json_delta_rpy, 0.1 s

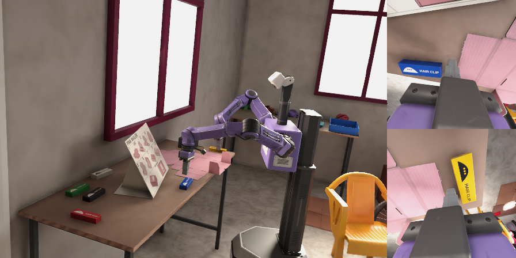R 412 -222 37, -3 -8 -100, -32 -94 9, 0. L 596 318 38, 3 8 -100, -32 -94 -8, 0. Base. Camera 489 2154 731, 4 -97 -23, -99 -7 9

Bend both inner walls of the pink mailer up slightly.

{"right": {"position": {"x": 0.2, "y": 0.7, "z": -5.9}}, "left": {"position": {"x": 0.1, "y": -0.7, "z": -6.4}}}
